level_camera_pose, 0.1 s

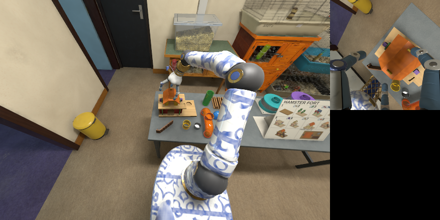R 24 544 551, -37 93 -2, 92 37 13, 117, tips 0 -56 146, 62 36 147, -62 35 146. Base. Camera 784, 0 82 58, 100 0 0
R506636388463593498592537513117t500500500i500500500m500500500 B500500500

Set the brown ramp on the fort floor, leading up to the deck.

R506635380464593495586536538105t500494500i489494500m511494500
